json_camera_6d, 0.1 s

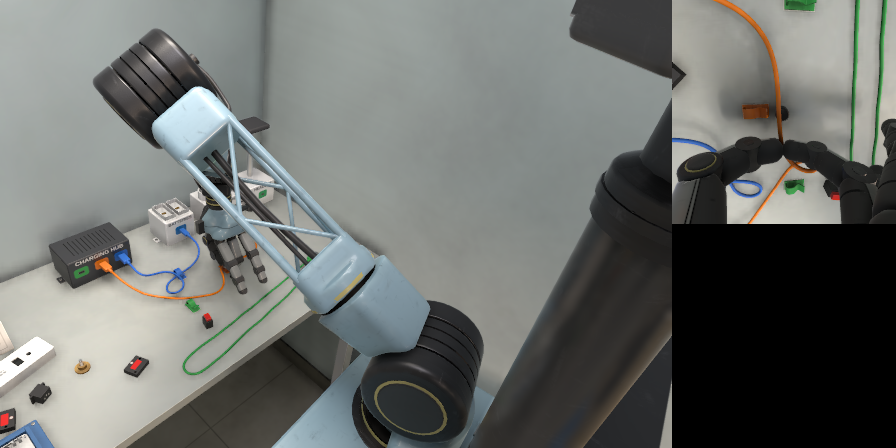R -283 103 1218, -4 85 52, 71 39 -58, 0, tips 0 -13 159, 30 115 164, 0 8 161, -30 116 164. Base. Camera 879, 12 -81 -58
{"arm": {"position": [-0.283, 0.103, 1.218], "rotation": [0.698, -0.346, 0.627, 0.715, 0.388, -0.582], "gripper": 0.000, "thumb": [0.000, -0.013, 0.159], "index": [0.030, 0.115, 0.164], "middle": [0.000, 0.008, 0.161], "ring": [-0.030, 0.116, 0.164]}, "base": [0.000, 0.000, 0.000]}

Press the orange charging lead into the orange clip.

{"arm": {"position": [-0.290, 0.116, 1.232], "rotation": [0.722, -0.327, 0.610, 0.691, 0.403, -0.601], "gripper": 0.001, "thumb": [0.000, -0.011, 0.157], "index": [0.030, 0.115, 0.164], "middle": [0.000, 0.004, 0.159], "ring": [-0.030, 0.116, 0.164]}, "base": [0.000, 0.000, 0.000]}
